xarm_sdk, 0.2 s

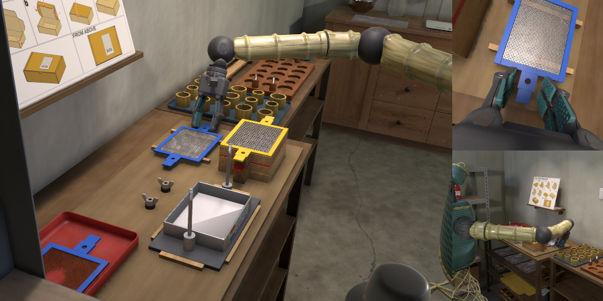R 871 -284 40, -1 45 -89, 100 1 0, 50. Base. Camera 357 951 675, 30 -83 -48, -93 -37 6
arm.set_servo_cartesian([871.1, -284.0, 40.4, -179.9, -26.6, 90.5])
arm.set_gripper_position(380)
base.move(0.0, 0.0, 0.0)

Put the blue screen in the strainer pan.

arm.set_servo_cartesian([870.4, -284.1, 39.7, -180.0, -26.6, 90.4])
